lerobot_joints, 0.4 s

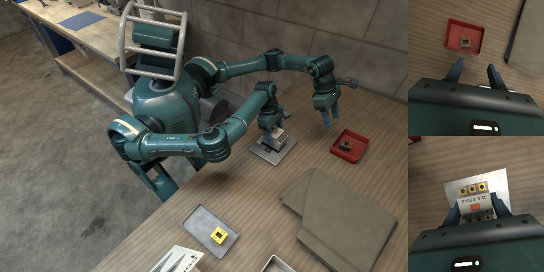R joints 104 -16 -91 75 -96 92 98, 423 164 60, 35 -5 -94, -14 -99 0, 64. L joints 92 48 -67 89 -103 92 30, 581 271 143, 45 -6 -89, -14 -99 0, 54. Torso joints 269. Base. Camera 603 -494 796, -43 52 -74, 82 57 -7
{"right_j1.pos": 103.8, "right_j2.pos": -15.6, "right_j3.pos": -90.5, "right_j4.pos": 75.3, "right_j5.pos": -96.4, "right_j6.pos": 92.2, "right_j7.pos": 98.3, "right_grip.pos": 58, "left_j1.pos": 92.3, "left_j2.pos": 48.4, "left_j3.pos": -66.7, "left_j4.pos": 89.0, "left_j5.pos": -103.3, "left_j6.pos": 91.6, "left_j7.pos": 29.8, "left_grip.pos": 49, "t1.pos": 268.8, "forward.pos": 0.0, "left.pos": 0.0, "turn_left.pos": 0.0}

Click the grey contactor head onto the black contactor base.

{"right_j1.pos": 103.8, "right_j2.pos": -15.7, "right_j3.pos": -90.4, "right_j4.pos": 74.9, "right_j5.pos": -96.0, "right_j6.pos": 92.6, "right_j7.pos": 98.0, "right_grip.pos": 69, "left_j1.pos": 92.2, "left_j2.pos": 48.4, "left_j3.pos": -66.7, "left_j4.pos": 89.1, "left_j5.pos": -103.4, "left_j6.pos": 91.5, "left_j7.pos": 29.8, "left_grip.pos": 49, "t1.pos": 268.9, "forward.pos": 0.0, "left.pos": 0.0, "turn_left.pos": 0.0}
